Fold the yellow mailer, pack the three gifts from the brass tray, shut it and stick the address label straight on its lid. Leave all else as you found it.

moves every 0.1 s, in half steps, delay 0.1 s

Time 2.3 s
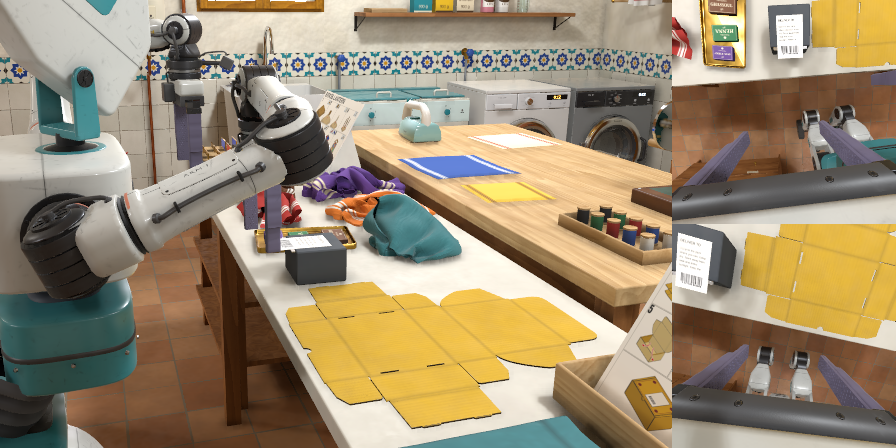C517 R467600561500600500537500407128e485544490 L425581622500600500537500407128e352526638

hold
R500496500 L500496500
R500484500e500484500 L500484500e500484500
R500468500e500466500 L500468500e500466500
R500454500e500456500 L500454500e500456500
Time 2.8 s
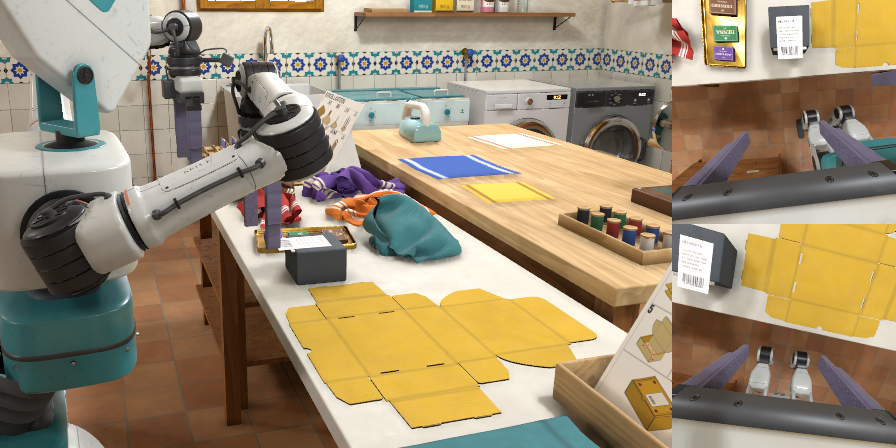C517 R467597561500600500537500407128e485543490 L425578622500600500537500407128e352525638

R500446500e498452501 L500446500e501454497
R500450500e498456501 L500452500e501456497
R500460500e500460500 L500460500e500460500
R500462500e500460500 L500462500e500460500
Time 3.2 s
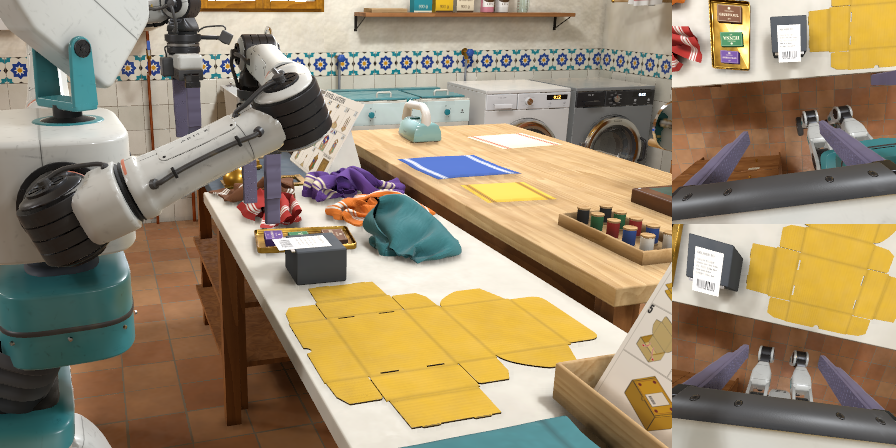C517 R467586561500600500537500407128e485533490 L424567622500600500537500407128e352515637

R500460500e500460500 L500460500e500460500
R500460500e500460500 L500460500e500460500
R500462500e500460500 L500460500e500460500
R500470500e502464499 L500468500e499462503
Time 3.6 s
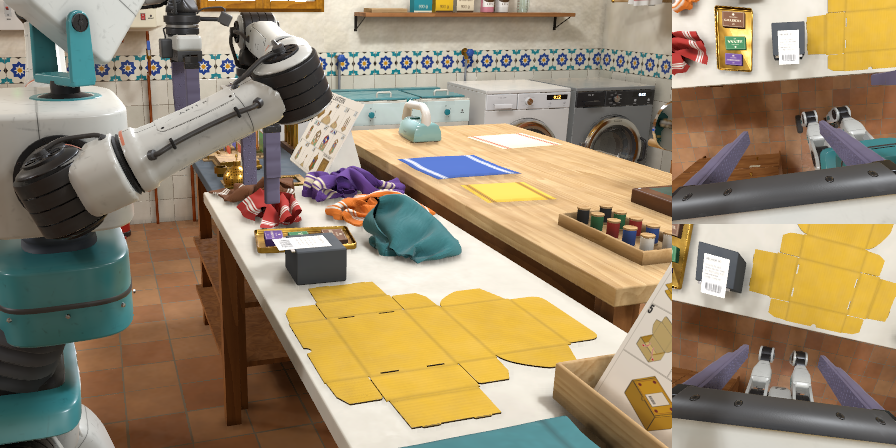C517 R467579561500600500537500407128e485524490 L424560622500600500537500407128e352506637

R500482500e504476498 L500482500e500474504
L500496500
hold
R500500500
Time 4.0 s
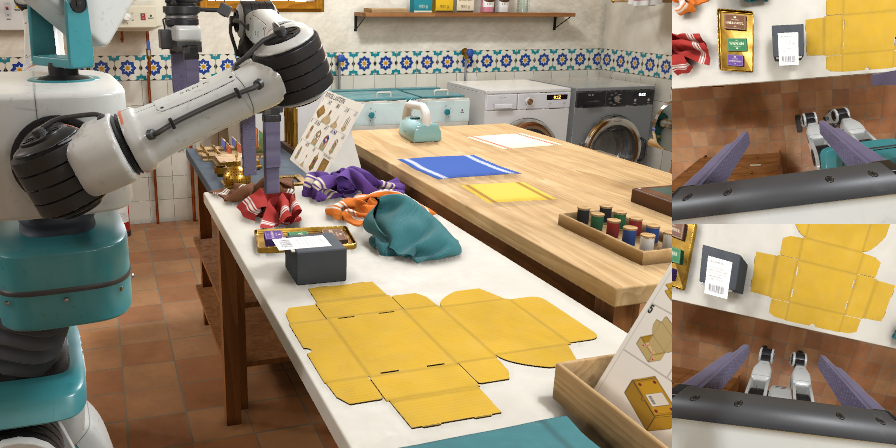C517 R467574561500600500537500407128e486519490 L424555622500600500537500407128e352501638

hold
hold
B501500495
B503500482
B507500466
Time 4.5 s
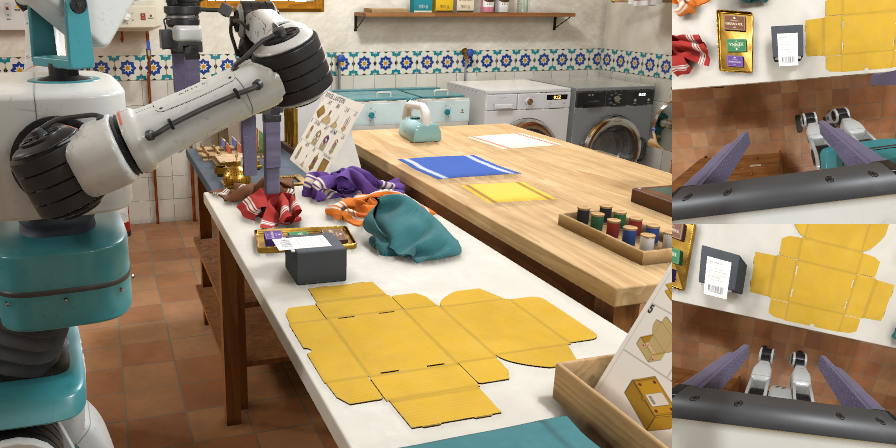C517 R467574561500600500536500407128e485519489 L426555622500600500536500407128e353501638

L504500498 B510500451
R504500498 B512499440
B512499434
L501498497 B512499434
